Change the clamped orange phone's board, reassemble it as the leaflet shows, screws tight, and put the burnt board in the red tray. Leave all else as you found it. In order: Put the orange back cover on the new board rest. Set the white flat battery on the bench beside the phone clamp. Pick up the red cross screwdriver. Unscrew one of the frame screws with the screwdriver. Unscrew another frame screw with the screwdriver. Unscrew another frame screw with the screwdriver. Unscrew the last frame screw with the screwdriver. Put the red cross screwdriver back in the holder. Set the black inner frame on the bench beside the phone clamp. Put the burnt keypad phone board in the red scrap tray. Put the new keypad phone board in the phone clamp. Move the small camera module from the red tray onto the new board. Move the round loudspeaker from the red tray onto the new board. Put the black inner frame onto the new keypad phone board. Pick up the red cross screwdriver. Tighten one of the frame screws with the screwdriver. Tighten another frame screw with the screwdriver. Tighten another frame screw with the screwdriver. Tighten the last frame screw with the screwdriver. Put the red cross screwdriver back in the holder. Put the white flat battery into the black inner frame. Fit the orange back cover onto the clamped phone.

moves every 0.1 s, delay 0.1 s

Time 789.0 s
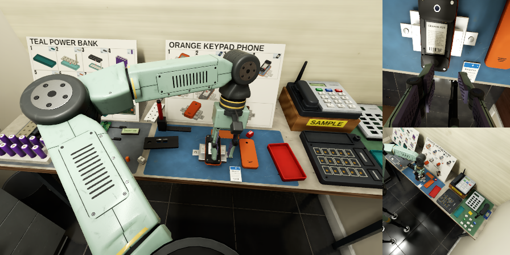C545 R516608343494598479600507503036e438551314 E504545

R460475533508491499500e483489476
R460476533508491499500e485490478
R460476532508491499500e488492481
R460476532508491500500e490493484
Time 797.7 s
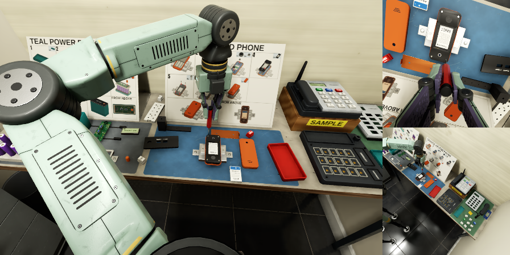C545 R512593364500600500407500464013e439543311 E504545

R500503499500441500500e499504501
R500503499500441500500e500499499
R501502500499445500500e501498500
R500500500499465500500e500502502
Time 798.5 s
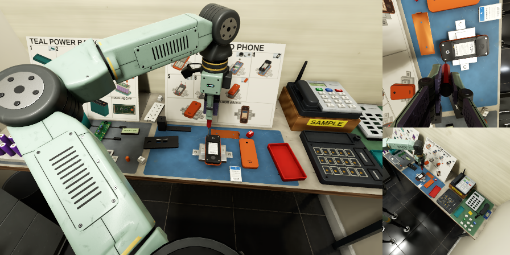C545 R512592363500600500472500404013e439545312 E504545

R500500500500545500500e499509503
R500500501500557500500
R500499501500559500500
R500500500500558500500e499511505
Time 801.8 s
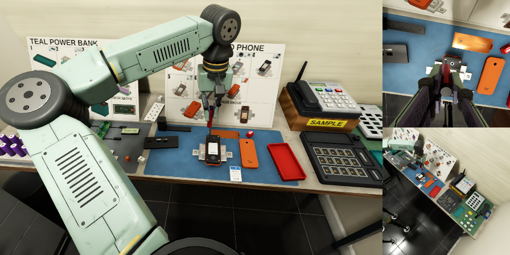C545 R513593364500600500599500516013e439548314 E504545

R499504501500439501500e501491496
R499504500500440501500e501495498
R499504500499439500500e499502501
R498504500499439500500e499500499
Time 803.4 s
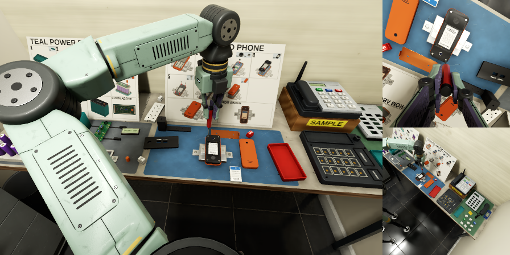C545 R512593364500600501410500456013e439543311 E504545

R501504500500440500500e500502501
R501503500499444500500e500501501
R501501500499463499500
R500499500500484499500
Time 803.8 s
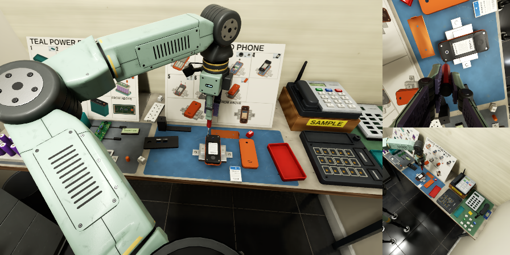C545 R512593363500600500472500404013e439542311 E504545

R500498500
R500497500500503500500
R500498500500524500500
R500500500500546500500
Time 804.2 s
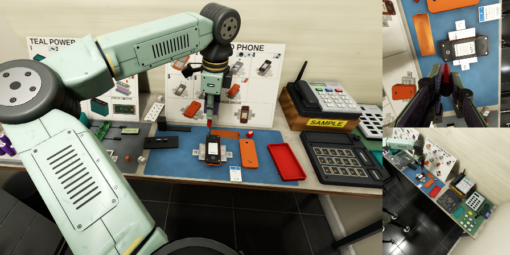C545 R512592363500600501462501407013e439543311 E504545

R500500500500557500500e499514506
R499500500500558501500
R499500500500559501500
R499501501500559500500e499514506
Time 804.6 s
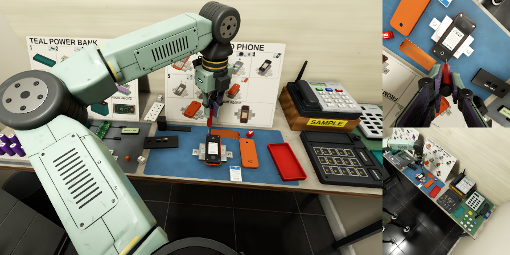C545 R512591363500600500410500457013e438547313 E504545

R500500501500559500500e500504502
R500500500500559500500
R500500500500559500500e500497499
R500500501500559500500
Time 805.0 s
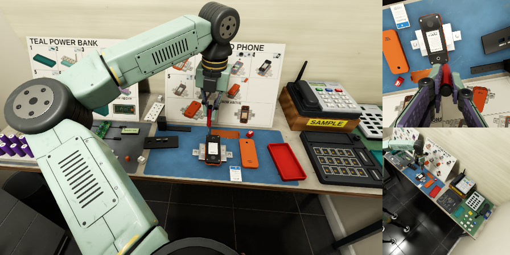C545 R512592364500600500408500540013e438552315 E504545

R500499501500558500500e501496499
R501500500500559500500e501499500
R500500500500558500500e500499500
R501500500500559500500e500500500
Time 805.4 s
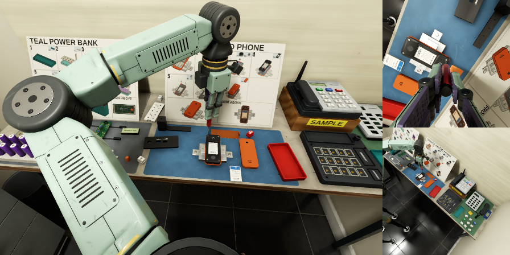C545 R512592364500600500469500595013e439551315 E504545

R500500501500560500500e500502501
R500500501500560500500e500498499
R500500500500560500500
R501500500500560500500e500497499
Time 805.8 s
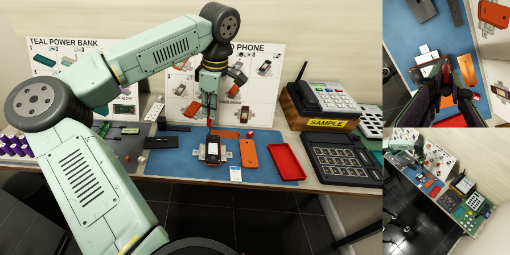C545 R512592364500600500552500585013e439551315 E504545

R501500500500558500500e500499500
R500500500500560500500e500497499
R500500499500560500500e500501500
R500500500500556500500
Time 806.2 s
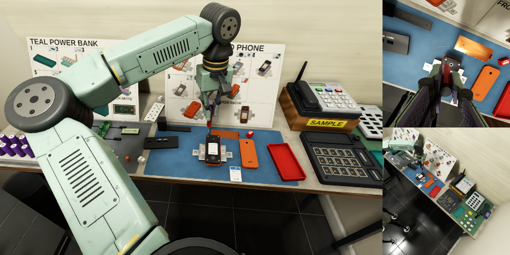C545 R512592364500600500599500516013e439551315 E504545

R501501500500535500500
R500503500500513500500
R500504499
R500504500
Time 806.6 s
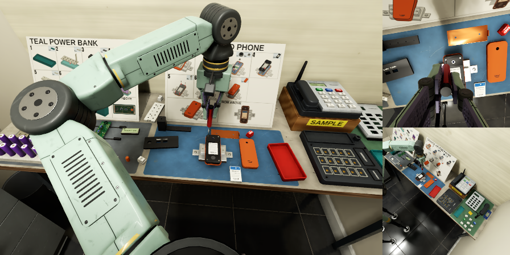C545 R512593364500600500597500475013e439553316 E504545

R500503500
hold
hold
hold
R500502501500496500500
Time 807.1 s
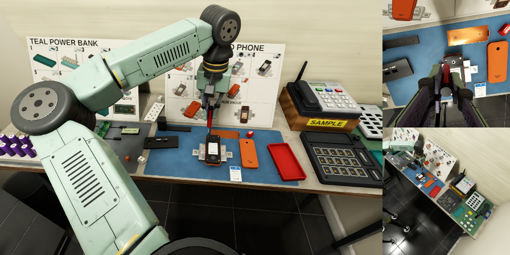C545 R513593364500600500597500475013e439554316 E504545

R500502501500476500500
R500502501500455500500e500485494
R499503501500444500500
R499503501500441500500
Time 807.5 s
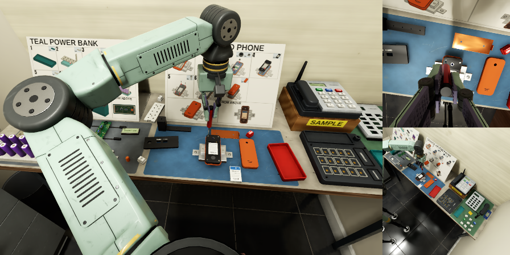C545 R513593364500600500599500517013e439551315 E504545

R499503500500439500500
R499503500500439500500e501487494
R499503500500440500500e501494497
R499503500499439500500e501495498
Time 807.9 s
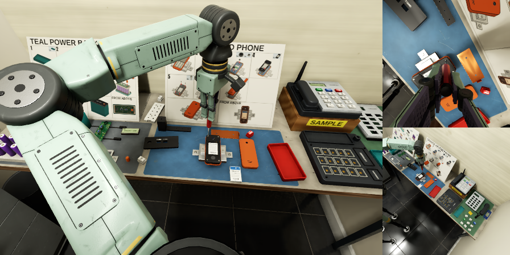C545 R512593364500600500552500585013e439544312 E504545

R499503500499440500500e500499499
R499503499499441500500e499500499
R500503499500441500500e499503501
R500503499499440500500e499500500
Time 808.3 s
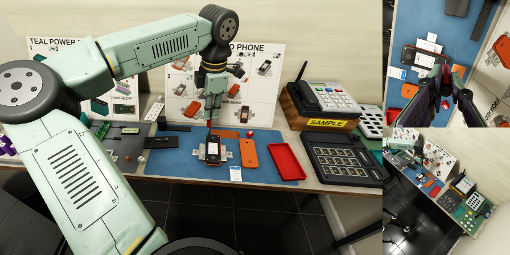C545 R512593364500600500460500592013e439543311 E504545

R500503499499439500500e500502501
R500503499499440500500e499505501
R501503499500439500500e499503501
R501503499500439500500e499503501
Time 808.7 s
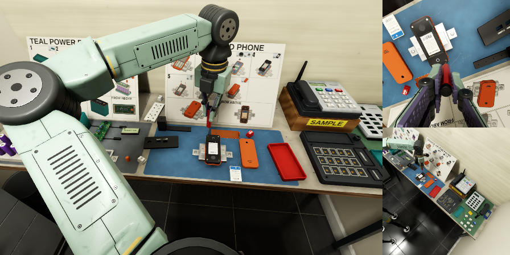C545 R512593364500600500408500540013e439543311 E504545

R501503499500439500500e499501500
R501503499499439499500e499504501
R501503500499440499500e500500500
R501503500500440500500e500502501
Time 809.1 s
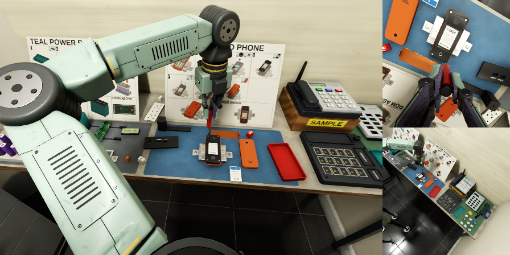C545 R512593363500600500410500456013e439543311 E504545

R501503500500440500500e500500500
R501502500500444500500
R501500500500464500500
R501498500500485500500
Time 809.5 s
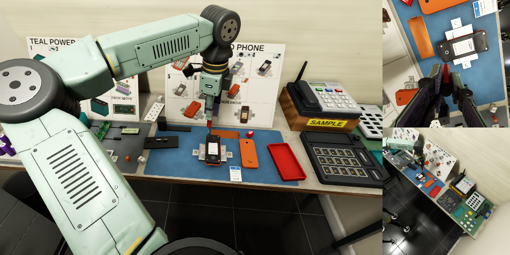C545 R512593363500600500469500405013e439542311 E504545

R500497500
R500497500500503499500
R500498500500523500500
R500499500500545500500e497519508
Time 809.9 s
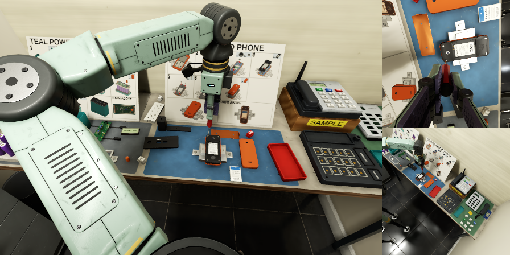C545 R512592363500600500469501405013e439540310 E504545

R499500500500557500500
R499501500500559500500e498515506
R499500500500559501500
R500500500500559501500
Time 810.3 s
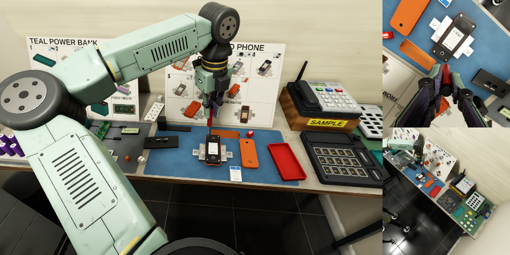C545 R512592363501600500410501457013e438547313 E504545

R499501501500559500500e500509504
R499500501500560500500e500503501
R500499501500559500500e500500500
R500500500500558500500e500499500
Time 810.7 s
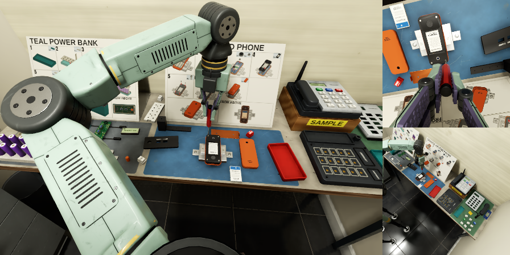C545 R512592364500600500412500548013e438551315 E504545

R500501501500560500500e500502501
R500500501500559500500e501498500
R501500501500559500500
R501499501500560500500e501497500
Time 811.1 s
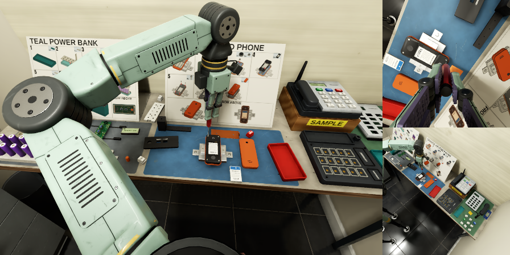C545 R512592364500600500470500595013e439551315 E504545

R501500500500559500500e501498500
R500500500500560500500e501498500
R501500500500560500500e500500500
R500500501500559500500e501501501
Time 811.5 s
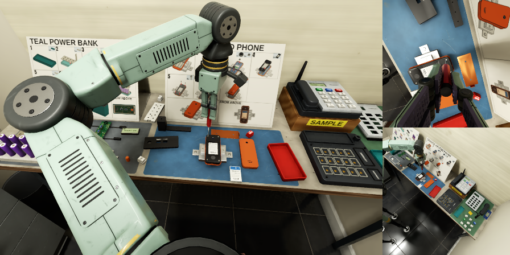C545 R512592364500600500552500586013e439551315 E504545

R501500500500560500500e501498500
R501500500500561500500
R500500499500560500500e500497499
R500501499500554500500
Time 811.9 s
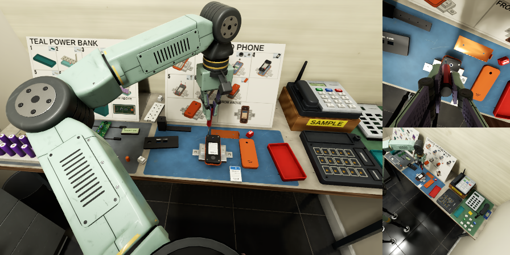C545 R513592364500600500599500517013e439551316 E504545

R500501500500536500500e500500500
R501502500
R500503500
R500504500500500500500
